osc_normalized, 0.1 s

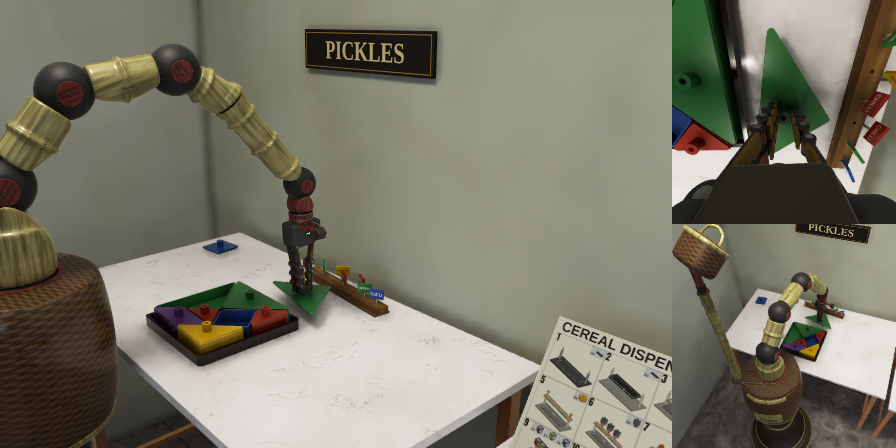R 641 -280 73, 1 0 -100, 97 -26 1, 20. Base. Camera -626 -1242 757, 79 53 -31, 56 -83 -1

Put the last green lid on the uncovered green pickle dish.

[-0.043, 0.054, 0.071, 0.004, -0.003, -0.112, 1.00, 0.000, 0.000, 0.000]
